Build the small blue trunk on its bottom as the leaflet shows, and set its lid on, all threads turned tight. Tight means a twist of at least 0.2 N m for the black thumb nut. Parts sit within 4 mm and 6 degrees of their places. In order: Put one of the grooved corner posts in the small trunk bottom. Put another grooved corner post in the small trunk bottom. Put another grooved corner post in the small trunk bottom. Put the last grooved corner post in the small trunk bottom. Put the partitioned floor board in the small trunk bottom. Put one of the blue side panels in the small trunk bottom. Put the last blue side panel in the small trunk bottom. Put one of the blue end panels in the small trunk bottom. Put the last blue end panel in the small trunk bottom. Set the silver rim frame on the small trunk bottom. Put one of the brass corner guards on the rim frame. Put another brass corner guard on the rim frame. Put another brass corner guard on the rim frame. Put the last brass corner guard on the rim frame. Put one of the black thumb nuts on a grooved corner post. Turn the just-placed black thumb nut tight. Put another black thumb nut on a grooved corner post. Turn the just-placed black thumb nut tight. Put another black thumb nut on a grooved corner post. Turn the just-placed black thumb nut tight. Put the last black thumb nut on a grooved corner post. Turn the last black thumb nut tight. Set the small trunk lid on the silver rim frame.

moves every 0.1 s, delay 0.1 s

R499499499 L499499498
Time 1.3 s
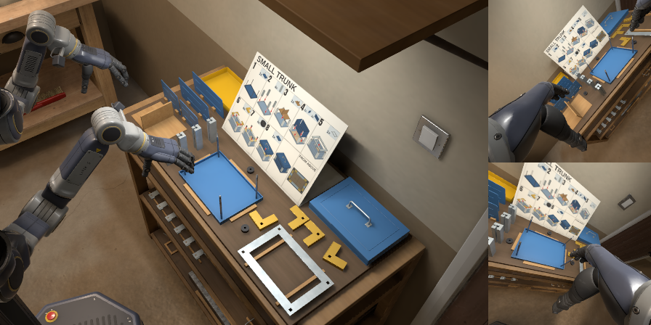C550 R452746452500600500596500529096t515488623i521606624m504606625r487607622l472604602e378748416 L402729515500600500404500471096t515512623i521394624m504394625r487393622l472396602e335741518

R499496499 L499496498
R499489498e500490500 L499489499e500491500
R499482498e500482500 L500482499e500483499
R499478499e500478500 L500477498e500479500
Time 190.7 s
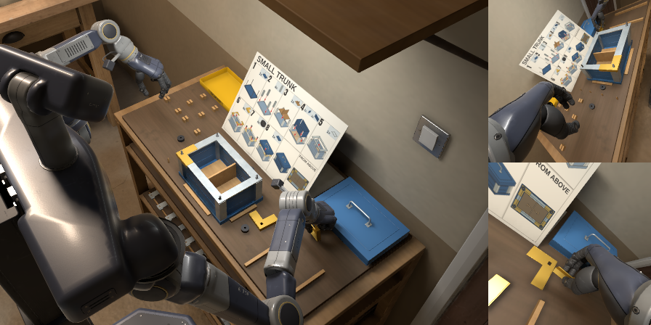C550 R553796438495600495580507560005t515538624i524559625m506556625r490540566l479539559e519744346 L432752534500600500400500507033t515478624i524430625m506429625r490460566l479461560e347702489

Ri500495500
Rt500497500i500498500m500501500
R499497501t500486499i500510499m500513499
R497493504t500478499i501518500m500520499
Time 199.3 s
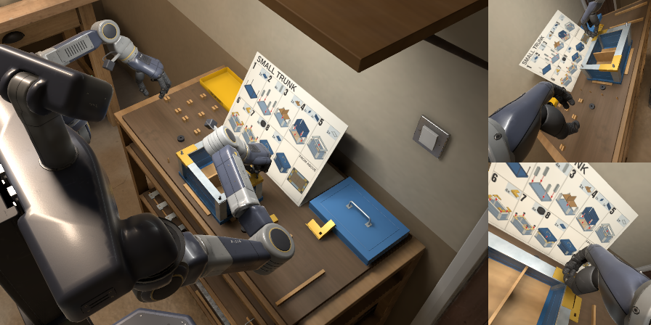C550 R510772472500600504584498554000t515541623i523553625m506555624r490540563l479539558e517736383 L432752534500600500400500507033t515478624i524430625m506429625r490460566l479461560e347702489

Rt500499501r500500502l500500502
Rt500485501i500513500m500512501r500500501
Rt500478500i501520500m500517500
Rt500475499i500522499m500516500
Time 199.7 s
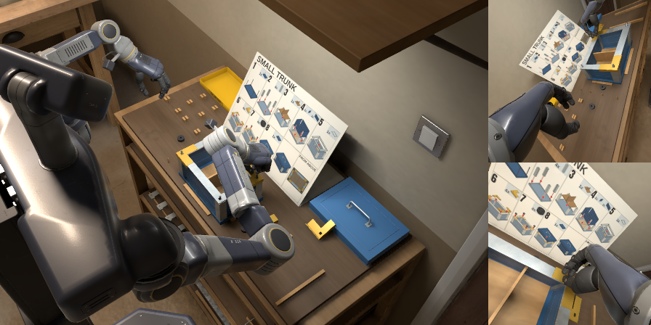C550 R510772472500600504584498554016t515532624i524562625m506563625r490540566l479539560e517736383 L432752534500600500400500507033t515478624i524430625m506429625r490460566l479461560e347702489

Rt500486500i499510500
Rt500499500i499501500m500502500
Rt500505501
Ri500497500m500499500
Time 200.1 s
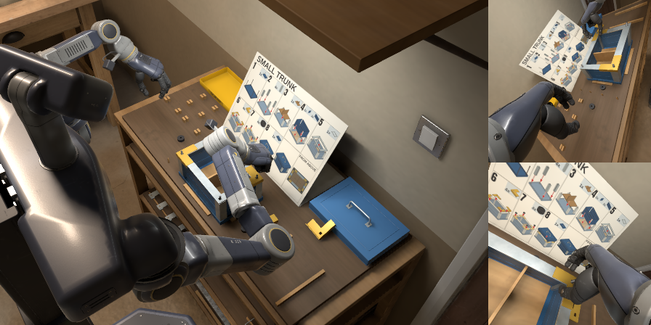C550 R510773472500600504584498554036t515520624i523571625m506571625r490540566l479539560e517736383 L432752534500600500400500507033t515478624i524430625m506429625r490460566l479461560e347702489

Rt500503500
hold
Rt499500500i500501500m500501500
R500496498
R501492497500498500500t500499500
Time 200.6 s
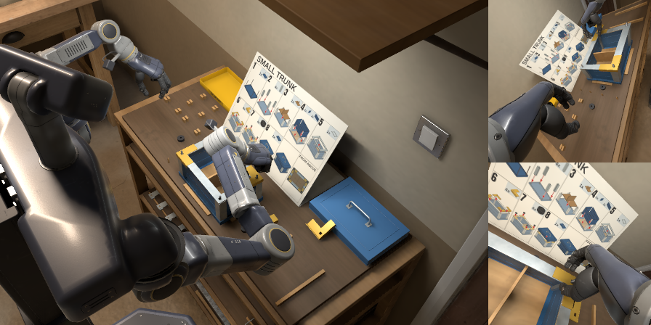C550 R510773472500600504584498554033t515523624i523570625m506571625r490540566l479539560e517736383 L432752534500600500400500507033t515478624i524430625m506429625r490460566l479461560e347702489

R505486494500493500500
R509481490500487500500
R515481486500480501500
R519484482500473502500e518494464
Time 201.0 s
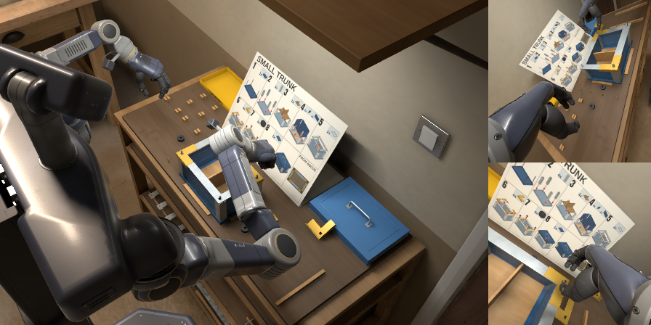C550 R514765469499600503572499569034t515522624i523571625m506572625r490540566l479539560e522734376 L432752534500600500400500507033t515478624i524430625m506429625r490460566l479461560e347702489

R522492479500470502500e516496459
R523502478500469502500
R522514478500468503500
R522523479500468503500
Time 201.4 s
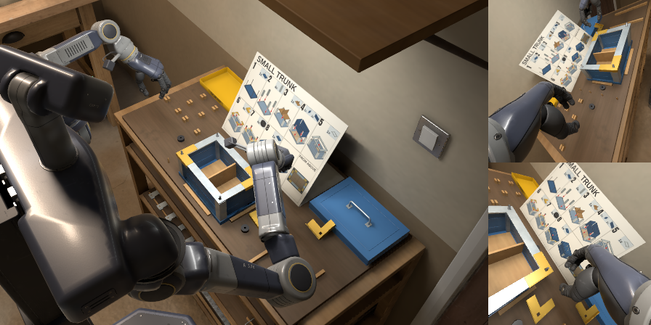C550 R524766460494600501532501595034t515522624i523571625m506572625r490540566l479539560e526734358 L432752534500600500400500507033t515478624i524430625m506429625r490460566l479461560e347702489

R523529479501468503500
R524531478502468503500
R524530478502468503500
R523530478502468503500
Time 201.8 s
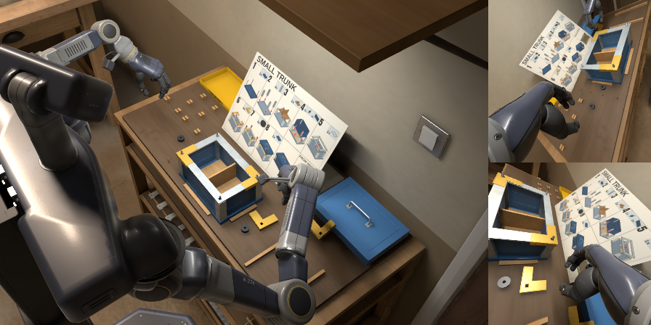C550 R533778452490599499491500600034t515522624i523571625m506572625r490540566l479539560e525736352 L432752534500600500400500507033t515478624i524430625m506429625r490460566l479461560e347702489

R520528480502470503500
R517524483503474502500
R513517487503480501500
R508510491501488501500
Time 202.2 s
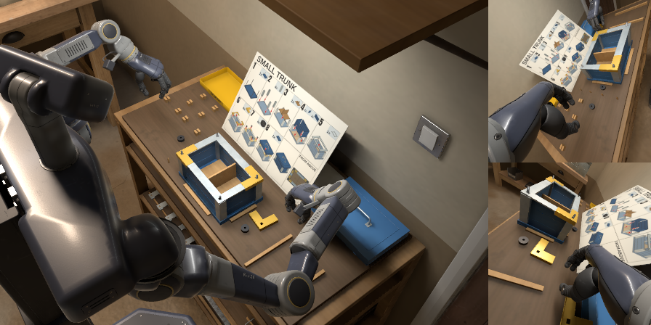C550 R542790443486599498448495585034t515522624i523571625m506572625r490540566l479539560e525736359 L432752534500600500400500507033t515478624i524430625m506429625r490460566l479461560e347702489

R503505495500494500500
hold
hold
hold
Rt500499501i500503501m500499500
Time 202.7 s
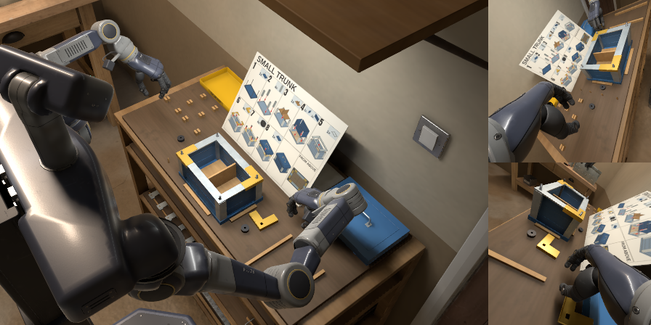C550 R543792442486599497444495583034t515522624i523571625m506572625r490540566l479539560e525735361 L432752534500600500400500507033t515478624i524430625m506429625r490460566l479461560e347702489

Rt500491502i499512502m499489494
Rt500479501i496524501m499476477
Rt500471499i494528499m499476462
Rt500474497i494523497m501484459
Ri495512497m501495473
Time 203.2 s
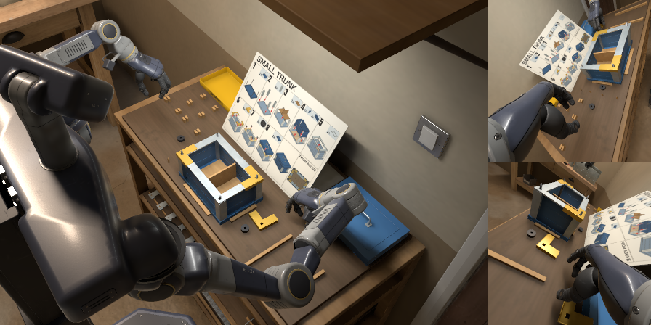C550 R543792442486599497444495583053t515504626i520594627m505549603r490540566l479539560e525735361 L432752534500600500400500507033t515478624i524430625m506429625r490460566l479461560e347702489

Rm501498490
Rm500500495
Ri499499500
R504498497501500499500t500508501i500491501
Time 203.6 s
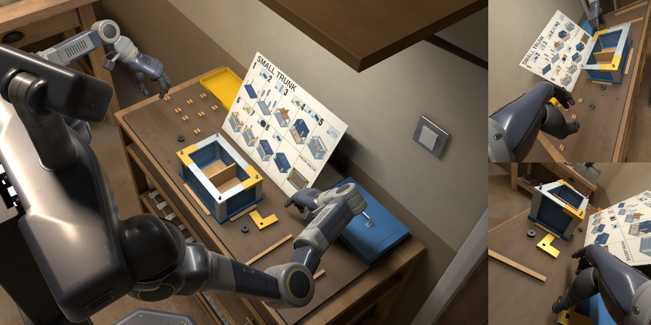C550 R543792442486599497444495583071t515488623i515605624m506544576r490540566l479539560e525735361 L432752534500600500400500507033t515478624i524430625m506429625r490460566l479461560e347702489

R509497496501500498500t500511501i500489501
R519494493502501495500t500513501i500485501e505491496
R531490490503502492500t500512500i500486500
R538487487504502490500t500512500i500487500
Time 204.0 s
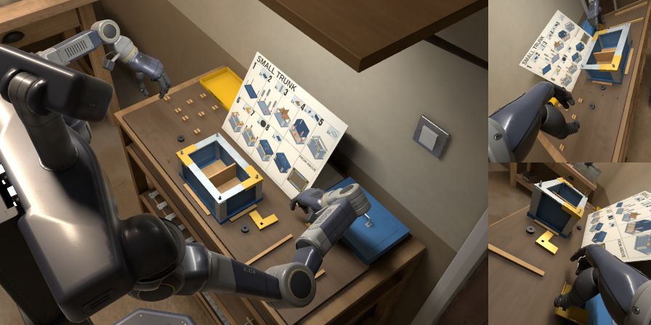C550 R547790441490600498444496583055t515499624i515593625m506544574r490540566l479539560e526733360 L432752534500600500400500507033t515478624i524430625m506429625r490460566l479461560e347702489

R538488487504502489500t500513500i500488500
R531490490503502491500t500513500i500488500
R520493493502501494500t500511500i500488500
R509496496t500509500i500488500
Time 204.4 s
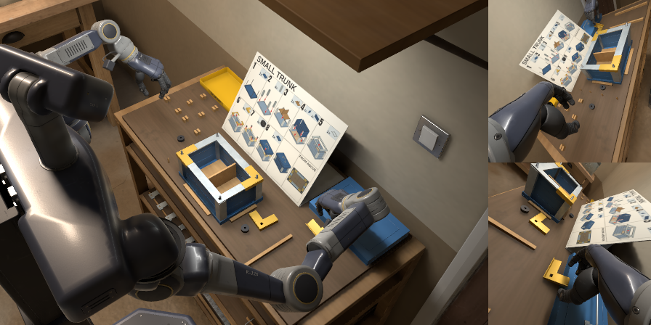C550 R565785436506600504447500585029t515515624i515575625m506544574r490540566l479539560e529729357 L432752534500600500400500507033t515478624i524430625m506429625r490460566l479461560e347702489

Rt500509500i500489500
Rt500509500i500495500
Ri500498500
Rt500503499i500494499r500500499l500500499
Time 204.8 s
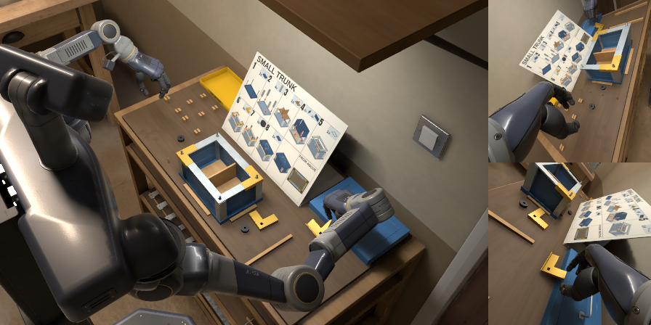C550 R567785436507600505447500585013t515526625i515565625m506544574r490540566l479539560e529729357 L432752534500600500400500507033t515478624i524430625m506429625r490460566l479461560e347702489

Rt500503500i500498500r501500500l501500500
Rt500502499i500497499r500500499
R499500498t501507499i501495499m500500498r500500499l500501499
Rt499500500i499500500m500500501r499500500l500501500
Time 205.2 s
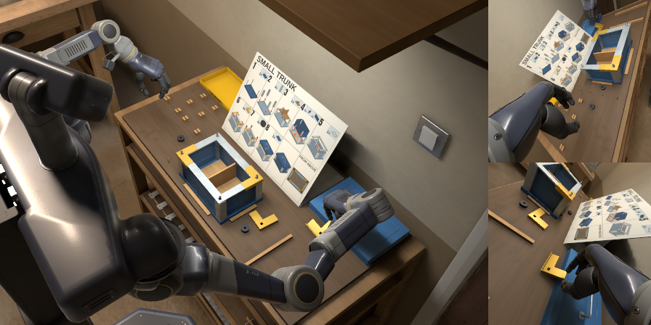C550 R567785436507600505447500585009t515529624i516562625m506544574r490540566l479539559e529729357 L432752534500600500400500507033t515478624i524430625m506429625r490460566l479461560e347702489

Rt500503499i500497499m500499500
Rt499497501i499503501m500500501r500500501l500500501
Rt500503500i500498500r501500500
R500500499t501506499i501495499m500500497r500500497l500500498
R500502499t500500501i500502500m500500501r500500501l501500500
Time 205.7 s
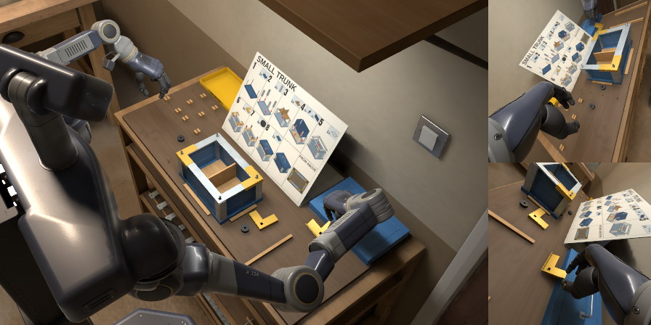C550 R566785436507600505447500585005t515532624i516559625m506544574r490540566l478539560e529729356 L432752534500600500400500507033t515478624i524430625m506429625r490460566l479461560e347702489

R500504500t500498501m500500501r500500501
R500508500l500500501
R500511500
R501511500
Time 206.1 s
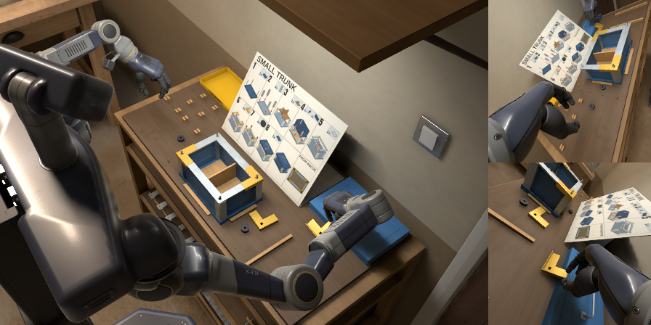C550 R567788436507600505447500585006t515532625i516561625m506544574r490540566l479539559e528730358 L432752534500600500400500507033t515478624i524430625m506429625r490460566l479461560e347702489

R501508499
R500505499
R499503499
hold
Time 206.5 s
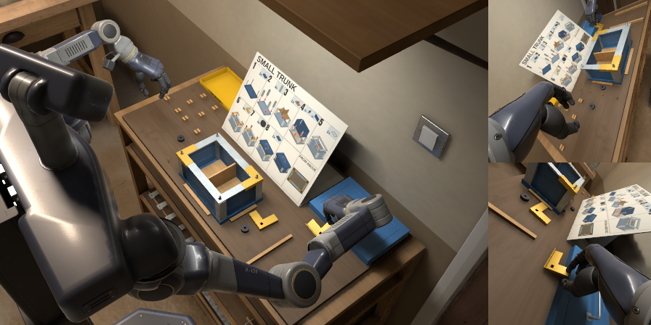C550 R567791436507600505447500585006t515532625i516562625m506544574r490540566l478539559e528731359 L432752534500600500400500507033t515478624i524430625m506429625r490460566l479461560e347702489

hold
Rt500506500i500498501
hold
Rt500506500i500497501
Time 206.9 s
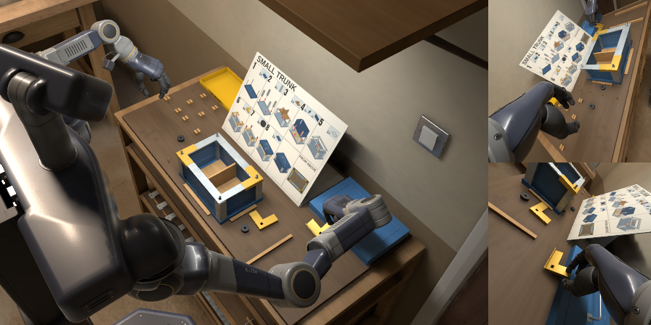C550 R567791437507600505447500585001t515535625i516560626m506544574r490540566l478539559e528731359 L432752534500600500400500507033t515478624i524430625m506429625r490460566l479461560e347701489

Rt500506500i501495500
Rt500505500i501494500
Rt500501499i501493499
Rt500504499i500496499
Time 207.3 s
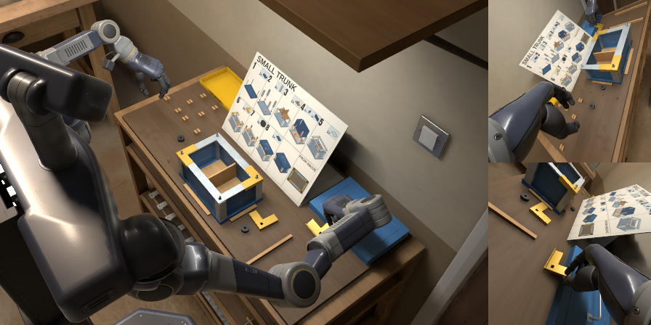C550 R567791436507600505447500585000t515539625i517555626m506544574r490540566l478539559e528731359 L432752534500600500400500507033t515478624i524430625m506429625r490460566l479461560e347702489

R500500499t500508498i500495498m500500498r500500498l500500499
Rt500509498m500500497r500500497l501500497
Ri501496498m500500497
Ri501495498m500500497r500500497
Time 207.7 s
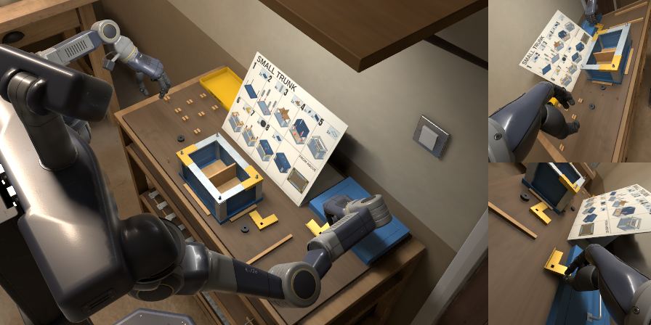C550 R567791436507600505447500585000t515541625i516554625m506544572r490540564l479539557e528731359 L432752534500600500400500507033t515478624i524430625m506429625r490460566l479461560e347702489

Rm500500497r500500497l500500498
Rt500504499i500496499m500500497
Rr500501498l500501498
hold
R500500499501500499500t501505498
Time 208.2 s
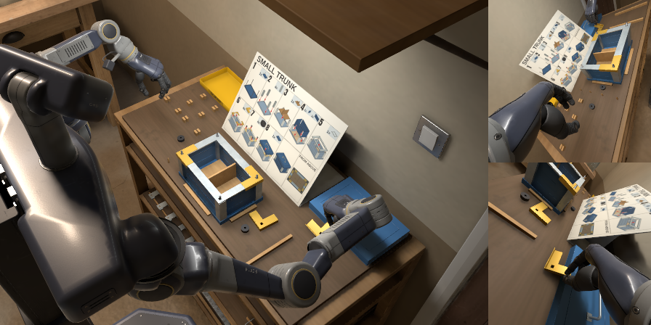C550 R567791436507600505447500585000t515541625i516554625m506544568r490540561l479540555e528731359 L432752534500600500400500507033t515478624i524430625m506429625r490460566l479461560e347702489

R498499498502497497500
R497498496503495495500
R495497495505497492500e497508478
R493495494507499490500
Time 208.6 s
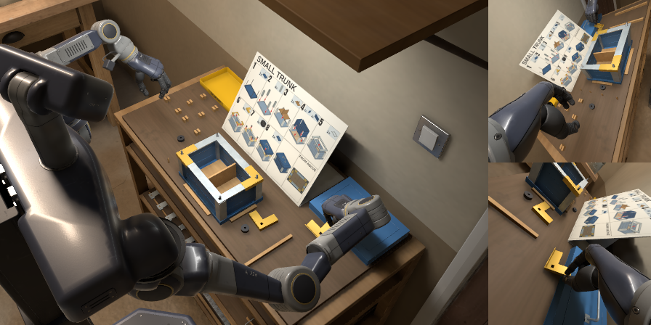C550 R567791436511599508443500582000t515541624i516554626m506544568r490541560l479541554e527732357 L432752534500600500400500507033t515478624i524430625m506429625r490460566l479461560e347702489

R491495492508500489500
R491496492509500488500
R491496493509500488500
R491497493509500489500
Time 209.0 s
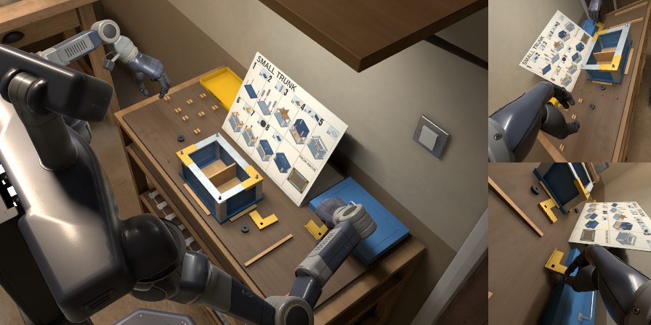C550 R564789434530593521443500582000t515541624i516554626m506544568r490541560l479541554e521741340 L432752534500600500400500507033t515478624i524430625m506429625r490460566l479461560e347702489

R490498493509499488500
R490499493508499488500e478517480
R490500493508500488500e477516482
R491501492509500488500
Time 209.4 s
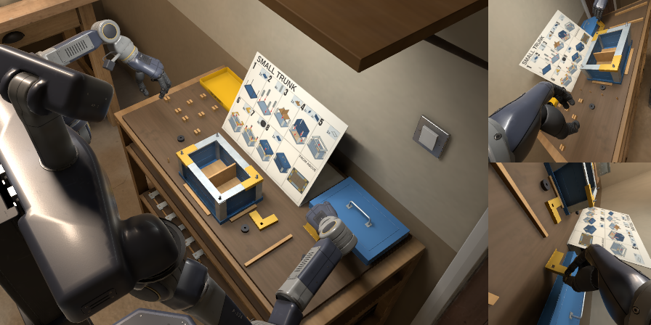C550 R560788432546582533442500582000t515541624i516554626m506544568r490541560l479541554e510750331 L432752534500600500400500507033t515478624i524430625m506429625r490460566l479461560e347702489

R490501492509500488500
R491502492508500489500
R492503493507500489500
R493504494506500490500
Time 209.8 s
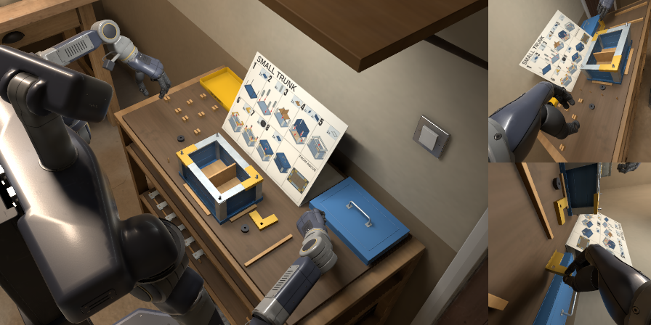C550 R557787429560568542443500582000t515541624i516554626m506544568r490541560l479541554e495758326 L432752534500600500400500507033t515478624i524430625m506429625r490460566l479461560e348702489

R496502497504500495500
hold
R500501499i501495498
hold
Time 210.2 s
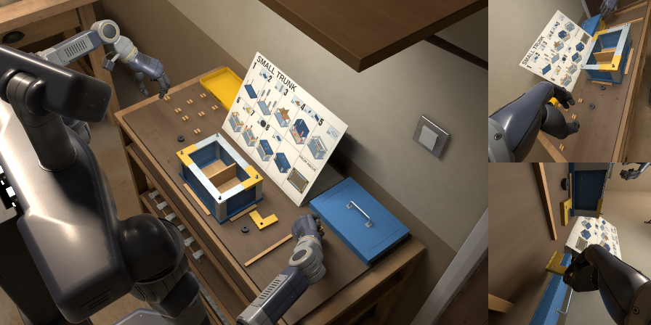C550 R555788428565561546443500582000t515541624i516554626m506544568r490541560l479541554e491760326 L432752534500600500400500507033t515478624i524430625m506429625r490460566l479461560e348702489

R499501498500500500500
R499501498501501499500
R497502497501502499500
R495502496501501499500
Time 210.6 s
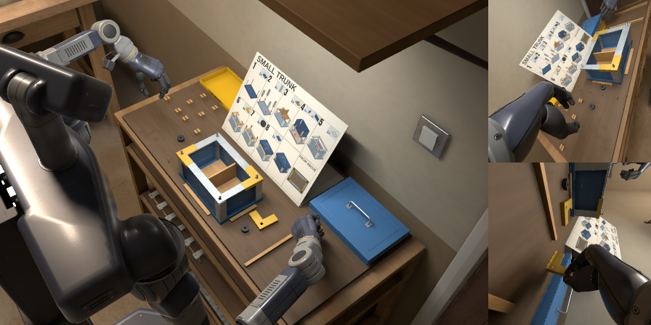C550 R555788428565560546443500582000t515541624i516554625m506544568r490541560l479541554e489761326 L432752534500600500400500507033t515478624i524430625m506429625r490460566l479461560e348702489

R494502494501500498500t501505498m500500499
R492503493t501506498i501494498r499501499
R491503493501500499500
R492502494501500498500t501505499i501495499
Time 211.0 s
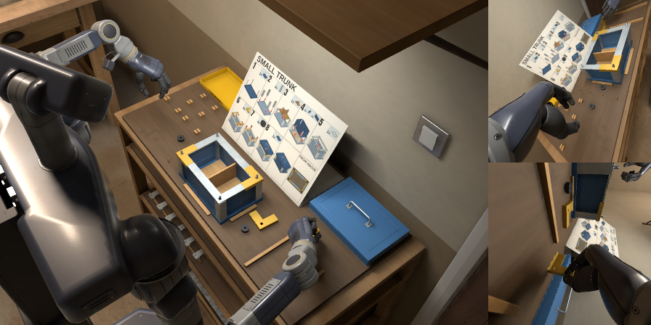C550 R552789426567558546444500583000t515541624i516554625m506544567r490541560l479541554e481764326 L432752534500600500400500507033t515478624i524430625m506429625r490460566l479461560e348702489

R492502494501500498500t501504499i501496499
R493503494i501495498r500500501
R493503494e491501498
R493504494m500500501
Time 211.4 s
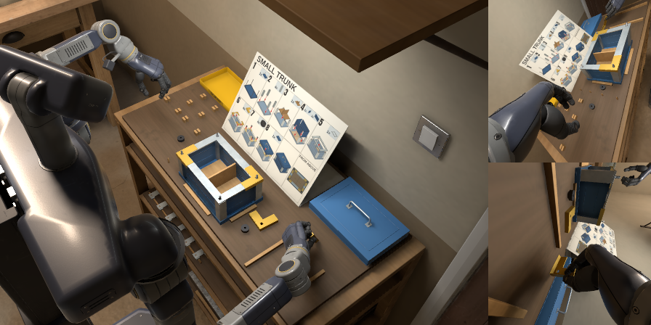C550 R549790424569556547444500583000t515541624i517554625m506544567r490541560l479541554e475765326 L432752534500600500400500507033t515478624i524430625m506429625r490460566l479461560e348702489

R494504495t500503499i500497499
R496503496t500501500i500499500m501500500
Rt500499500i500501500m500500499
Rt500498500i500502500
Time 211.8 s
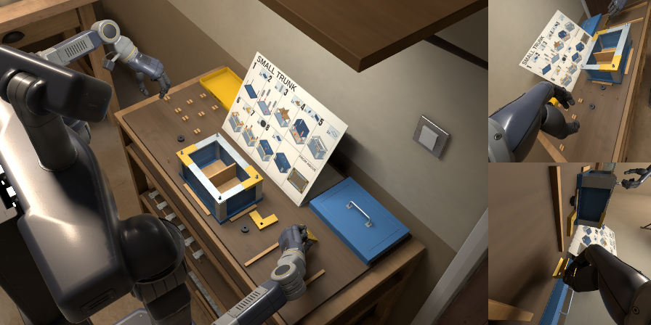C550 R547791422569556547444500583000t515541625i516555626m507544568r490541560l479541554e473766326 L432752534500600500400500507033t515478624i524430625m506429625r490460566l479461560e348702489

Rt500496500i500504500
R500499499t500495500i499505500
Rt500494500m500499503r500500502l500500502
Rm500498504r500499503
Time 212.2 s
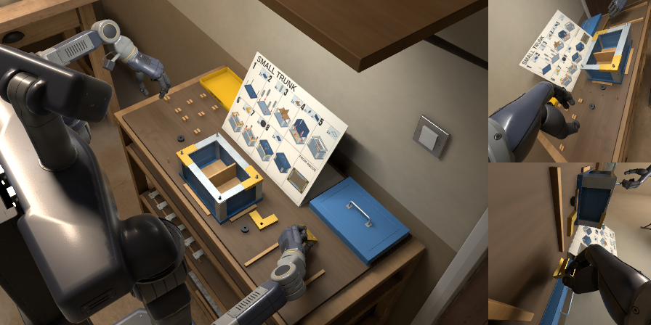C550 R547791423569556547444500583000t515536625i516559625m506544567r490541560l479541554e473766326 L432752534500600500400500507033t515478624i524430625m506429625r490460566l479461560e348702489

Rr500498503
Ri500501500m500500502r500499503l500500502
R499501498m500500502
R495505495r500500502
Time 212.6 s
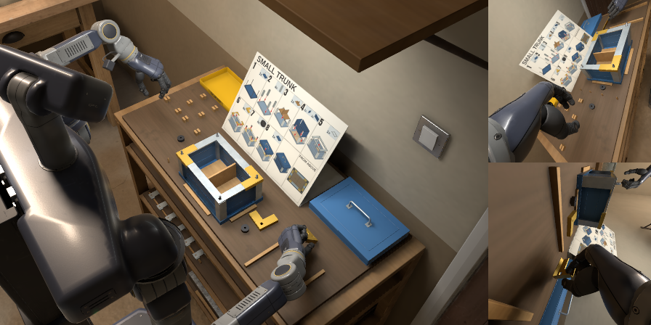C550 R547791422569556547444500583003t515533624i516560625m506542571r490540564l478540557e473766326 L432752534500600500400500507033t515478624i524430625m506429625r490460566l479461560e348702489

R491508493m500501502r500500502l500500501e493498491
R490509492500500501500e498495486
R491508492499500502500l500499501e500494486
R491506492499500502500m500501501e501494487
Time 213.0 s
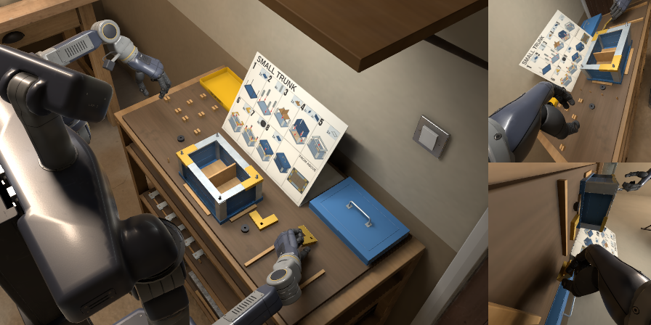C550 R543795420568557546444500583004t515533625i516561625m506543573r490540566l478540558e471764321 L432752534500600500400500507033t515478624i524430625m506429625r490460566l479461560e348702489

R490503492499500502500m500500501l501499501e502493485
R490499492499500502500e502492485
R490497492499500502500e502492486
R494498494
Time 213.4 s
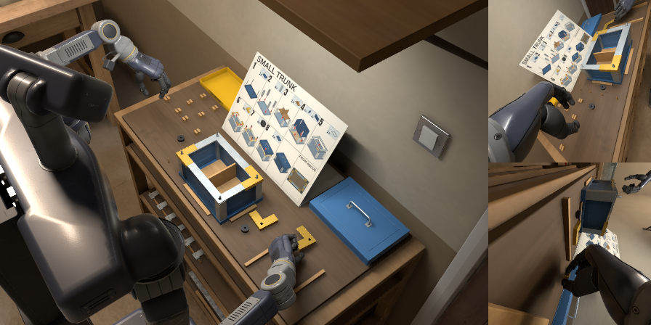C550 R540796417567559545444500583004t515533625i516561625m506543574r490540566l479539559e471761316 L432752534500600500400500507033t515478624i524430625m506429625r490460566l479461560e348702489

hold
hold
hold
Rt500499500i499501500
R500498500501501502500t500491500i499509500e503500499
